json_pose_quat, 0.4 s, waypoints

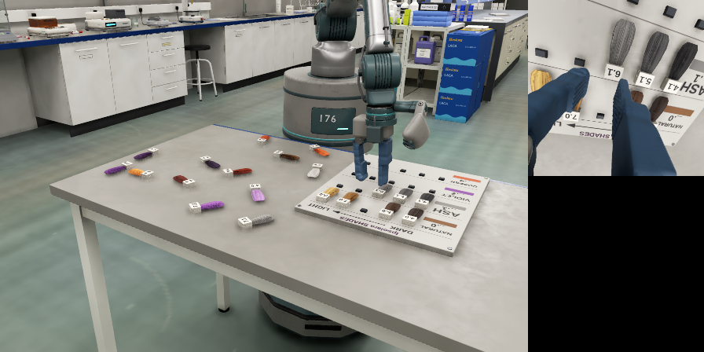R 643 71 63, 6 8 -99, 51 85 10, 35. Base. Camera 1616 -144 478, -92 -6 -39, -6 100 0
{"arm": {"position": [0.643, 0.071, 0.063], "rotation": [0.018, 0.268, 0.962, 0.047], "gripper": 0.035}, "base": [0.000, 0.000, 0.000]}

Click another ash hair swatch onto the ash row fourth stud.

{"arm": {"position": [0.712, -0.076, 0.073], "rotation": [0.057, 0.382, 0.922, 0.026]}}
